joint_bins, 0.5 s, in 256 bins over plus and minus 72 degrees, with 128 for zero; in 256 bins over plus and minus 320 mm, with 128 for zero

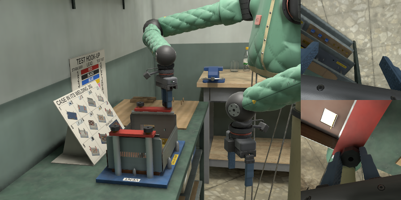R joints 78 38 -100 125 71 -81 -107, 562 -52 201, 0 0 -100, 27 -96 0, 31. L joints 84 83 -123 129 62 -61 53, 454 456 103, 0 0 -100, 0 100 0, 110. Torso joints 911. Base. Camera 871 1358 583, -16 -96 -24, -98 18 -4

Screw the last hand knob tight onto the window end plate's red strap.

119 129 138 128 125 120 228 1 128 128 128 128 128 128 128 255 128 128 128 128
